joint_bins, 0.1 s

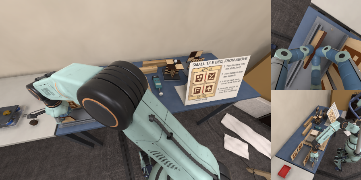R joints -54 38 75 1 49 52, 341 546 98, 1 27 -96, 100 -1 0, 2, tips 0 -13 146, 4 4 145, -7 4 145. Torso joints 212. Base. Head -12 53. Camera 49 195 627, 60 -12 -79, -20 -98 0

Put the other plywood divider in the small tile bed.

128 128 128 128 128 128 0 128 128 128 128 128 128 128 128 128 128 128 128 128 128 128
